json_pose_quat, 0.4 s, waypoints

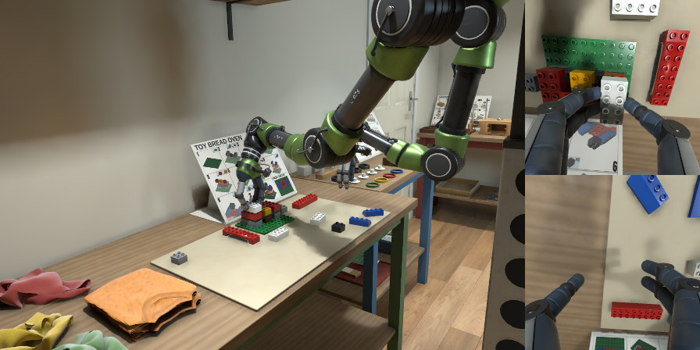R 483 -287 901, 0 1 -100, -19 98 1, 74, tips 0 -46 146, 12 45 147, -12 45 147. L 641 67 889, 0 -3 -100, 4 100 -3, 26, tips 0 22 145, 12 -21 146, -12 -21 147. Base. Camera -192 996 1317, 62 -74 -26, -77 -63 -4
{"right": {"position": [0.483, -0.287, 0.901], "rotation": [0.001, 0.094, -0.996, -0.003], "gripper": 0.074, "thumb": [0.000, -0.046, 0.146], "index": [0.012, 0.045, 0.147], "middle": [-0.012, 0.045, 0.147]}, "left": {"position": [0.641, 0.067, 0.889], "rotation": [0.001, 0.022, 1.000, -0.017], "gripper": 0.026, "thumb": [0.000, 0.022, 0.145], "index": [0.012, -0.021, 0.146], "middle": [-0.012, -0.021, 0.147]}, "base": [0.000, 0.000, 0.000]}

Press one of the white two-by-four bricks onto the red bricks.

{"right": {"rotation": [0.001, 0.092, -0.996, -0.004], "gripper": 0.075, "index": [0.012, 0.046, 0.147], "middle": [-0.012, 0.046, 0.147]}, "left": {"position": [0.641, 0.067, 0.885], "rotation": [0.001, 0.023, 1.000, -0.017], "gripper": 0.012, "thumb": [0.000, 0.006, 0.140], "index": [0.012, -0.010, 0.143], "middle": [-0.012, -0.007, 0.142]}}
